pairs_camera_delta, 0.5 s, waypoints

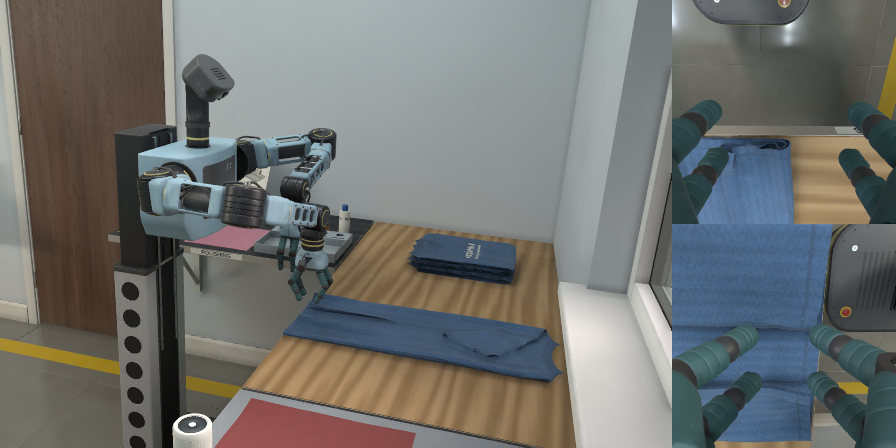R -69 190 1719, -6 96 29, -96 -13 24, 32, tips 18 -24 131, 19 24 131, -19 24 131, -19 -24 131. L -128 109 1890, -5 95 30, 28 -27 92, 80, tips 18 48 131, 19 -48 131, -19 -48 131, -19 48 131. Base. Camera 779, 5 -95 -30

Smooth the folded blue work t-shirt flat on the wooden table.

R: position x=+36 y=+36 z=+40 rotation rx=+0.2 ry=+0.3 rz=-0.3 grip=+1 thumb thumb_x=+0 thumb_y=+0 thumb_z=+0 index index_x=+0 index_y=+1 index_z=+0 middle middle_x=+0 middle_y=-1 middle_z=+0 ring ring_x=+0 ring_y=+0 ring_z=+0 | L: position x=+0 y=+0 z=+0 rotation rx=-0.5 ry=+0.0 rz=+0.1 grip=-1 thumb thumb_x=+0 thumb_y=+0 thumb_z=+0 index index_x=+0 index_y=+0 index_z=+0 middle middle_x=+0 middle_y=+0 middle_z=+0 ring ring_x=+0 ring_y=+0 ring_z=+0 | base forward=+0 left=+0 turn_left=+0.0
